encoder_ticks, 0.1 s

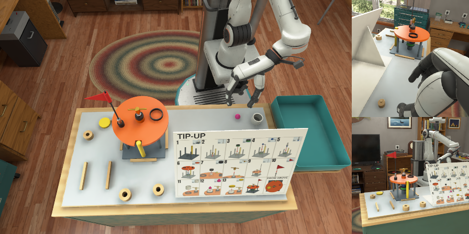R joints -6 -17 128 -76 83 115, 496 -143 154, 43 -18 -89, -26 -96 7, 38, tips 22 25 176, 22 107 178, 9 62 106, -14 57 94, -30 55 85. Torso joints 386. Camera 920 -484 892, -48 9 -87, 20 98 -1
1980,1851,3500,1189,2995,3355,38,22,25,176,22,107,178,9,62,106,-14,57,94,-30,55,85,386

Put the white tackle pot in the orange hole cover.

1927,1840,3525,1235,2958,3334,38,22,26,176,21,107,178,9,62,106,-14,57,94,-30,55,85,386
